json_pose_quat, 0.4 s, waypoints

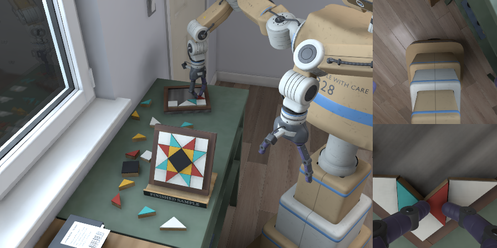R 63 -653 872, 0 0 -100, -99 -10 0, 12, tips 0 -13 146, 0 15 146. L 347 -11 1073, 0 0 -100, 0 -100 0, 126, tips 0 75 146, 0 -74 147. Base. Camera 985 342 1730, -52 -61 -60, -75 66 -3
{"right": {"position": [0.063, -0.653, 0.872], "rotation": [0.001, -0.742, 0.670, 0.000], "gripper": 0.012, "thumb": [0.000, -0.013, 0.146], "index": [0.000, 0.015, 0.146]}, "left": {"position": [0.347, -0.011, 1.073], "rotation": [0.000, -1.000, 0.000, 0.001], "gripper": 0.126, "thumb": [0.000, 0.075, 0.146], "index": [0.000, -0.074, 0.147]}, "base": [0.000, 0.000, 0.000]}

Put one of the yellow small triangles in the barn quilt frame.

{"right": {"gripper": 0.025, "thumb": [0.000, -0.021, 0.146], "index": [0.000, 0.020, 0.147]}, "left": {"rotation": [0.000, -1.000, 0.000, 0.000]}}
